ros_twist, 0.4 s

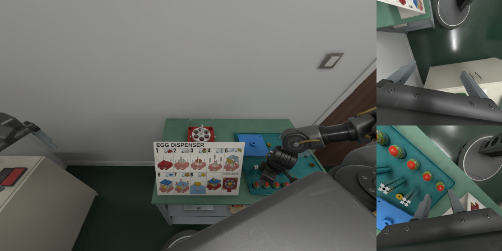R 239 -471 99, -1 -1 -100, -51 86 0, 42. L 431 280 461, 0 0 -100, -71 71 0, 110. Base. Camera 125 -30 775, 63 -26 -73, -38 -93 0

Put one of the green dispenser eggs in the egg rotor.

right_twist: {linear: {x: -0.002, y: 0.001, z: -0.030}, angular: {x: 0.00, y: 0.00, z: 0.01}}
right_gripper: {position: 0.042}
left_twist: {linear: {x: 0.000, y: 0.000, z: 0.000}, angular: {x: 0.00, y: 0.00, z: 0.00}}
left_gripper: {position: 0.110}
cmd_vel: {linear: {x: 0.000, y: 0.000}, angular: {z: 0.000}}
